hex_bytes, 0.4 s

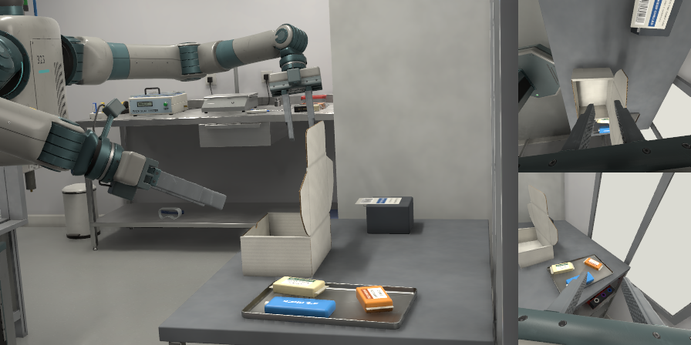R -99 253 1267, 83 45 34, 42 -9 -90, 70. L 91 237 1933, 4 89 -46, 99 -9 -8, 40. Base. Camera 1366, -1 17 99, 100 6 0

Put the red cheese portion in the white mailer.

7DB79BB5478374CDFF73FA2BA308DC83E79E94DAFE800800800
